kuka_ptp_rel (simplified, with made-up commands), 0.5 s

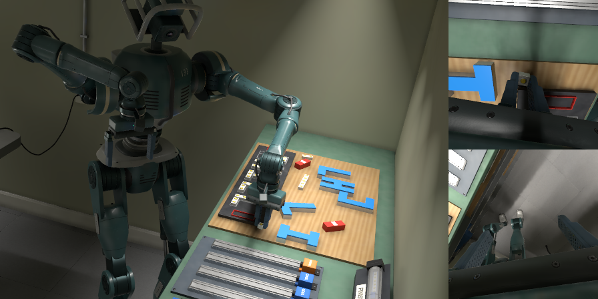R joints -30 133 38 110 -56 78 -138, 406 -265 288, 0 0 -100, 0 -100 0, 110. L joints 83 27 -99 77 -94 78 -9, 533 137 52, 0 1 -100, -87 -49 -1, 17. Torso joints 450. Base. Camera 1643 -891 977, -72 55 -42, 56 82 12

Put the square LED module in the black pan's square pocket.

L: PTP_REL {A1 1.43, A2 17.93, A3 -1.57, A4 23.26, A5 -2.89, A6 -0.25, A7 8.00}
L: GRIP(10.9)
